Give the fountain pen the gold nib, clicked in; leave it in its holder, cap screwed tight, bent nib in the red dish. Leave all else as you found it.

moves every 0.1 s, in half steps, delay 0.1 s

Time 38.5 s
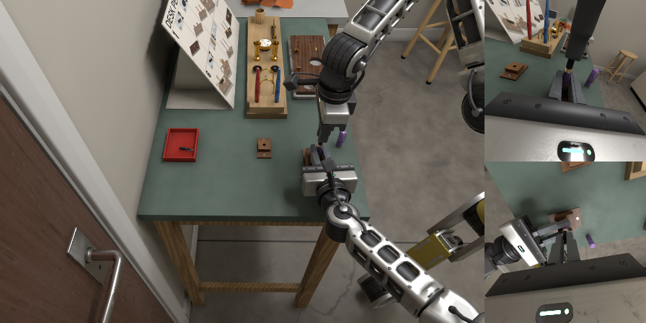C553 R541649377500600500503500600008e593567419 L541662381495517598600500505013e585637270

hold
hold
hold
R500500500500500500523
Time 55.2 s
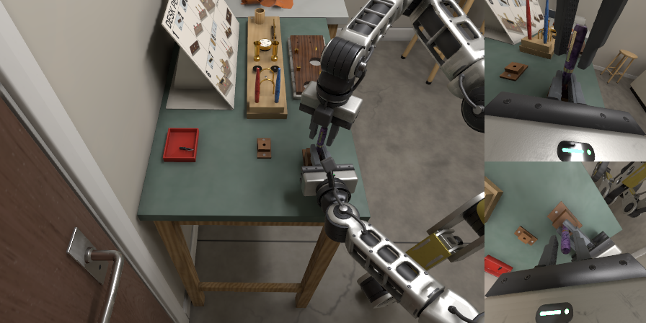C553 R541651377500600500590500456030e587594432 L541662381495517598600500505013e585637270

R500500500500390500500
R500500500500390500500
R500500500500392500500e495520502
R501500498500392500500e502498501
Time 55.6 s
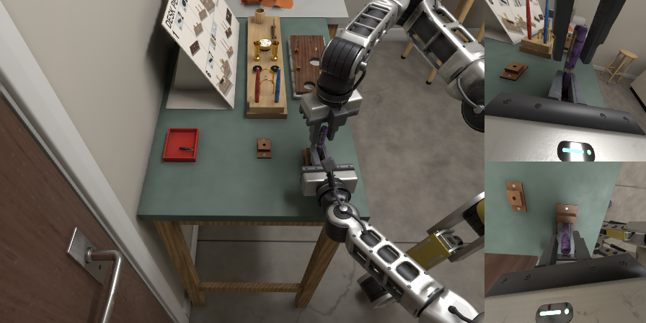C553 R541651377500600500593500537030e586601433 L541662381495517598600500505013e585637270

R502500501500390500500
R502500501500390500500e503498502
R500502500500390500500e503490499
R500500500500390500500
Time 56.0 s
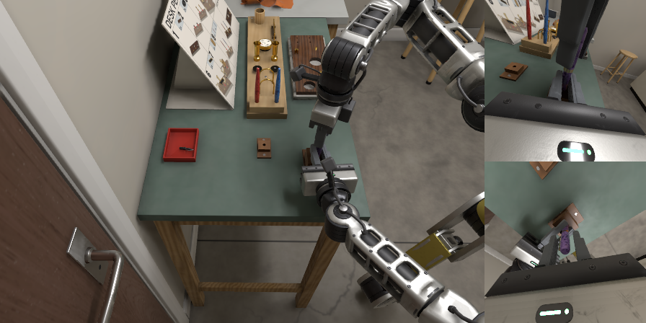C553 R541651377500600500536500593030e586602434 L541662381495517598600500505013e585637270

R500500500500390500500e500502500
R500500500500394500500e501490498
R500500500501420498500
R500500500500450500500
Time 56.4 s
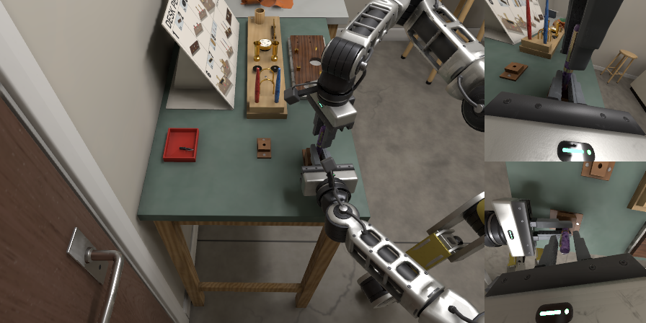C553 R541651377500600500459500591030e586601434 L541661381495517598600500505013e585637270

R500502500500476500500
hold
hold
R500500500500500500470
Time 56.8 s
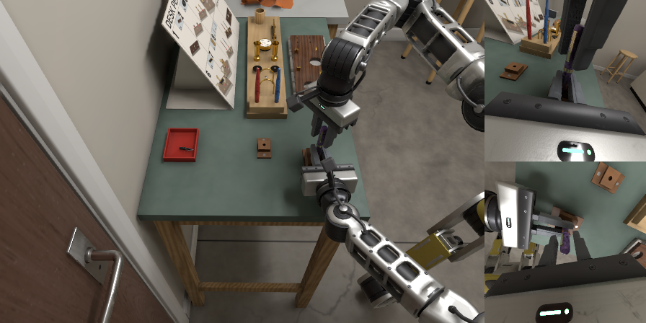C553 R541651377500600500445500583030e585602434 L541662381495517598600500505013e585637270

hold
hold
hold
R500500500500506500500
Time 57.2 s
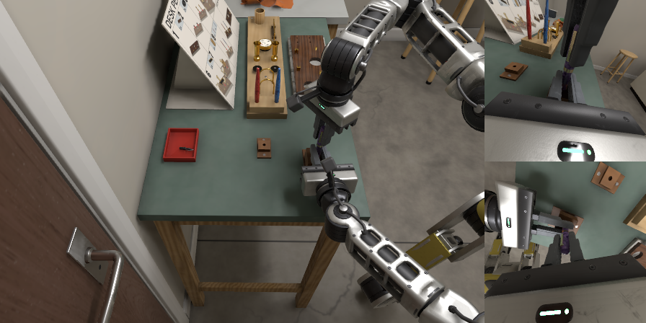C553 R541651377500600500445500583015e585602434 L541662381495517598600500505013e585637270

R500500500500538500500
R500500500500572500500e506476497
R500500500500594500500
R500500500500604500500
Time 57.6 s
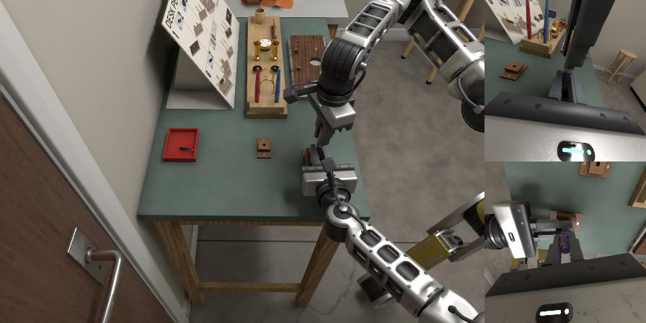C553 R541651377500600500478500598015e586600433 L541662381495517598600500505013e585637270

R500500500500610500500
R500500500500610500500
R500500500500610500500
R500500500500610500500e508462490
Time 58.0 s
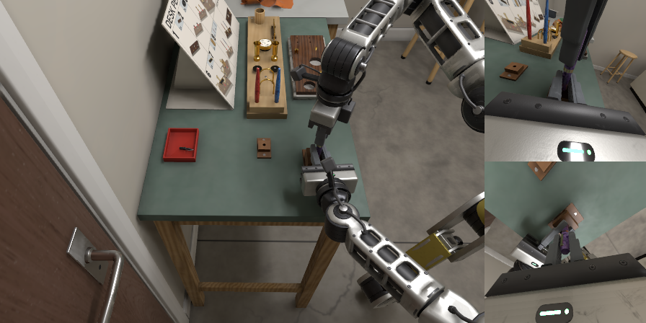C553 R541651377500600500557500582015e588594432 L541662381495517598600500505013e585637270

R500500500500610500500
R500500500500610500500
R500500500498610499500
R500500500500610500500e510460483
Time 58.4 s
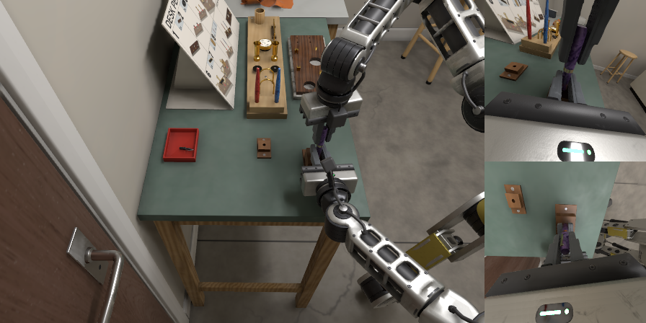C553 R541651377500600500599500513015e589586430 L541662381495518598600500505013e585637270

R500498500500610500500
R499498497500610500500
R498500499500610500500
R500500500500610500500e508456473
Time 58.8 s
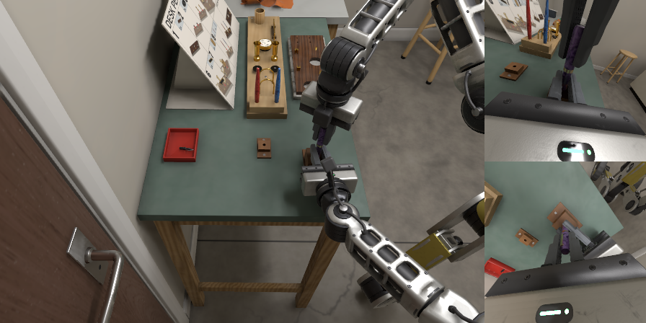C553 R541651377500600500576500436015e591577426 L541662381495517598600500505013e585637270

R500500500499610502500
R500500500500610500500
R498500499500610500500e503468474
R498500499500610500500e501482487
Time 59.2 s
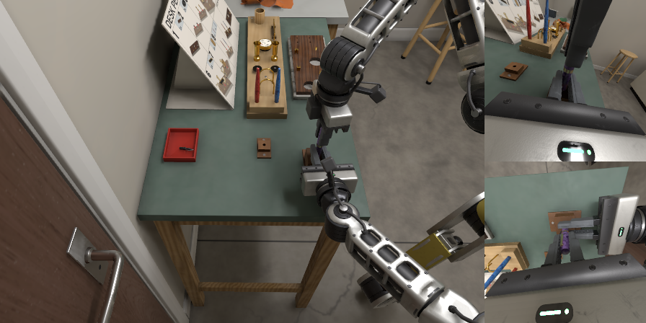C553 R541651377500600500504500400015e592568419 L541662381495518598600500505013e585637270

R498500499500610500500e500494496
R500500500500610500500e502502501
R500498500500610500500e503502504
R500498500500606500500e501498498
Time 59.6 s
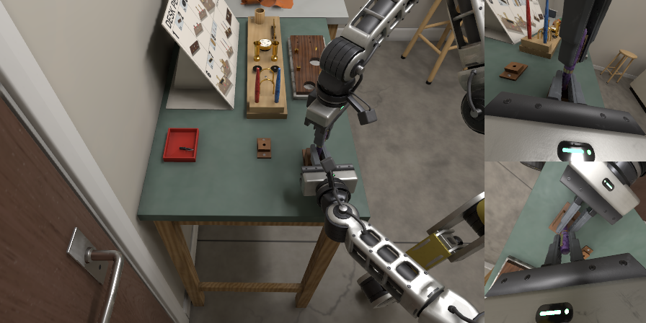C553 R541651377500600500429500430015e592566417 L541662381496518598600500505013e585637270

R500500500500582500500e500504504
R498500499500552500500
R498500499499526502500e501502503
hold
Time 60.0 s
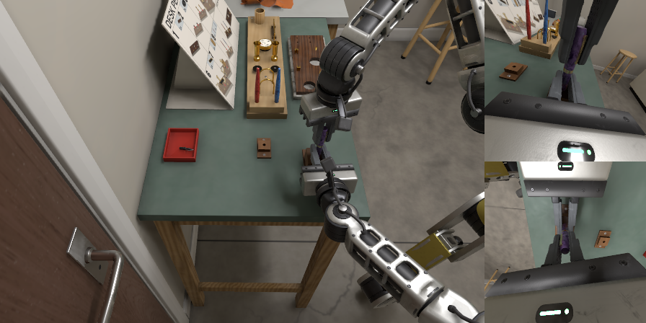C553 R541651377500600500403500474015e592566417 L541662381496517598600500504013e585637270

hold
R498500499498500499529 L500500500500498500531
hold
hold
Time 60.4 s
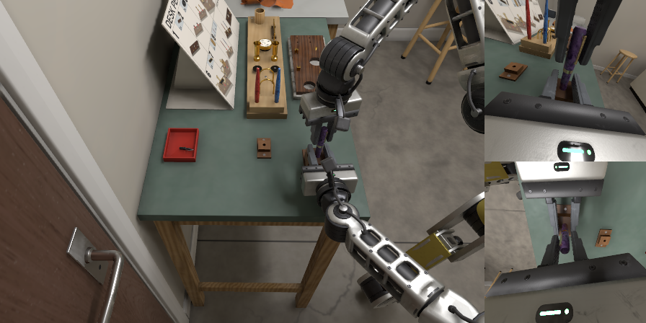C553 R541651377500600500403500476039e592566418 L541662381495517598600500505041e585637270

hold
R502496501 L499500497
R502474501 L500496479
R503448499 L502492460
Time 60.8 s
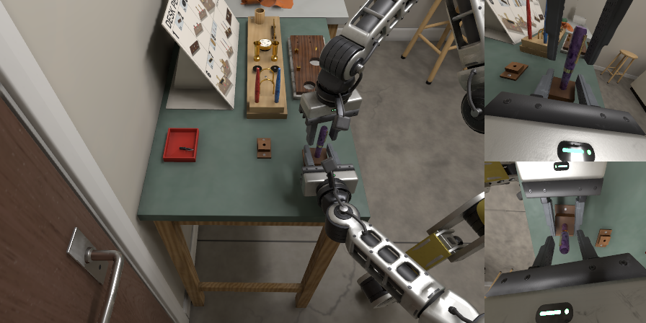C553 R541650377501600500403500476044e592566418 L541662380495517598600500505044e585637269

R506422497e529504514 L503486437
R517408498e537504516 L502478426
R537410495e543506517 L502468426
R553422491e545510518 L503460433
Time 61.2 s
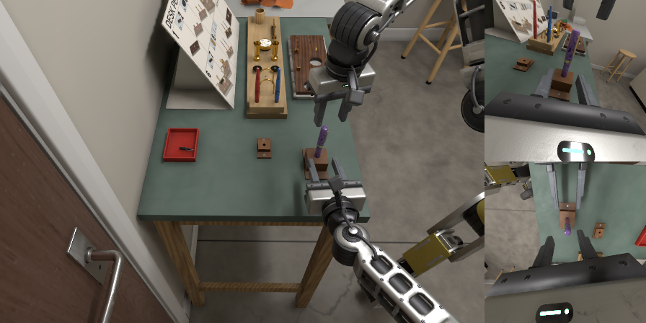C553 R544633377500600500403500476044e599566420 L542658366495517598600500506044e585635256

R551442491e537506511 L502464451
R535462494e528498504 L501476469
R518482496e514496499 L500488484
Re504498500
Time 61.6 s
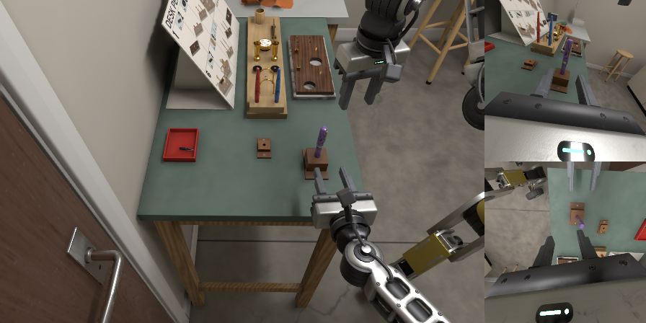C553 R553621376500600500403500476044e607567422 L542651356495517598600500505044e586629244

R500500500
hold
hold
hold
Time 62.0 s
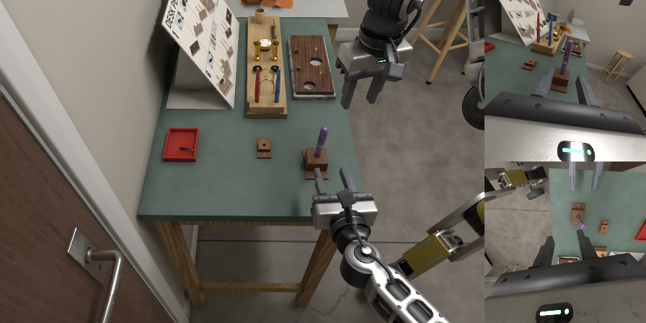C553 R553621375500600500403500476044e608566422 L542651356495517598600500505044e586629244

hold
hold
hold
hold
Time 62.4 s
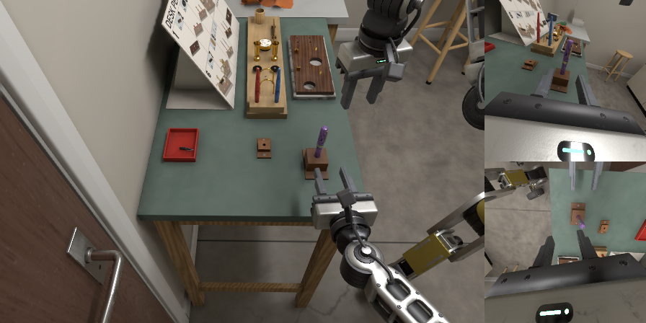C553 R553621375500600500403500476044e608566422 L542651356495517598600500505044e586629244

hold
hold
hold
hold
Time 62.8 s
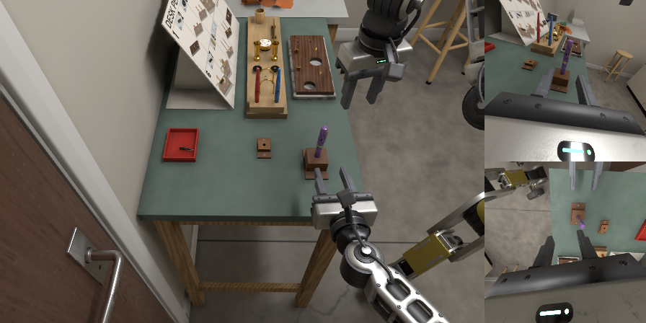C553 R553621375500600500403500476044e608566422 L542651356495517598600500505044e586629244

hold
hold
hold
hold
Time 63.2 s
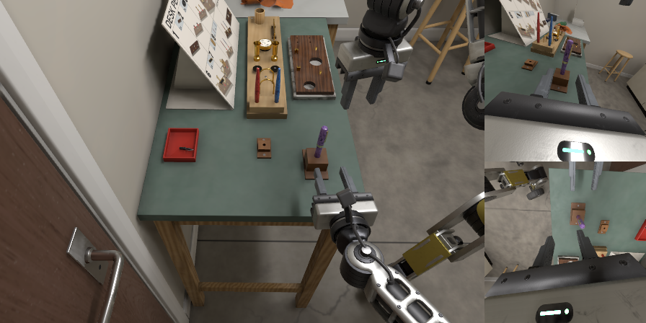C553 R553621375500600500403500476044e608566422 L542651356495517598600500505044e586629244

done
